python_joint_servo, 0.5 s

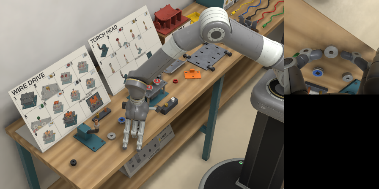R joints 48 51 -7 92 -2 44 -98, 416 -477 872, 0 0 -100, 90 44 0, 44, tips 0 -35 158, 30 123 159, 0 33 160, -30 122 159. Torso joints 837. Base. Camera 1394 294 2221, -59 -45 -68, -61 79 0
arm.servo_j([0.837, 0.892, -0.128, 1.598, -0.038, 0.771, -1.705])
arm.gripper.move(0.044)
arm.move_thumb(0.000, -0.035, 0.158)
arm.move_index(0.030, 0.123, 0.159)
arm.move_middle(0.000, 0.033, 0.160)
arm.move_ring(-0.030, 0.122, 0.159)
torso.move(0.837)
base.move(0.000, 0.000, 0.000)

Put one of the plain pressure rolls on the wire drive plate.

arm.gripper.move(0.027)
arm.move_thumb(0.000, -0.027, 0.158)
arm.move_index(0.030, 0.125, 0.156)
arm.move_middle(0.000, 0.023, 0.160)
arm.move_ring(-0.030, 0.124, 0.157)
